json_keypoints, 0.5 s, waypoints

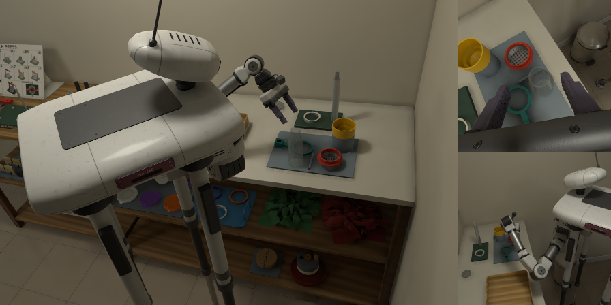R 573 152 235, 29 -54 -79, -88 -47 0, 70. Base. Camera -76 -905 1104, 27 72 -64, 89 -44 -12
{"arm": {"points": [538.4, 217.0, 329.5, 612.6, 172.7, 234.9, 533.1, 130.6, 235.0]}, "base": [0.0, 0.0, 0.000]}

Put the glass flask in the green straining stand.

{"arm": {"points": [546.6, 189.4, 278.8, 620.8, 145.3, 184.0, 541.2, 103.3, 184.0]}, "base": [-0.2, 0.0, 0.000]}
